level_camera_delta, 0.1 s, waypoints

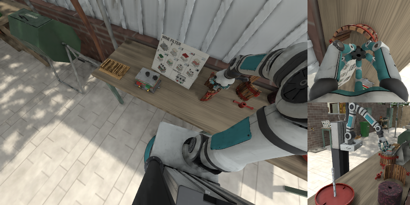R 439 579 425, 16 94 28, -92 25 -29, 34, tips 0 -24 146, 24 -8 147, 15 21 146, -15 21 146, -25 -8 146. Base. Camera 778, 0 90 43, 100 0 0

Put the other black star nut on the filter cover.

R470499511500491501485t500511495i482508491m489485491r510485491l518508491 B500500500
